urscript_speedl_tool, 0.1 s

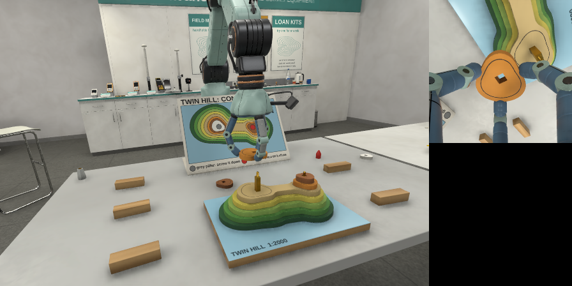R 81 172 496, 0 100 1, -69 1 -72, 50, tips 0 -33 146, 29 16 146, -29 16 146. Base. Camera 1128, -1 28 96, 100 5 0

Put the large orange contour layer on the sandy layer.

speedl(in_tool([0.015, 0.089, 0.004, 0.00, 0.00, 0.00]), a=5)
rq_move(191)
set_thumb([0.000, 0.000, 0.000])
set_index([0.000, 0.000, 0.000])
set_middle([0.000, 0.000, 0.000])
set_base([0.000, 0.000, 0.00])
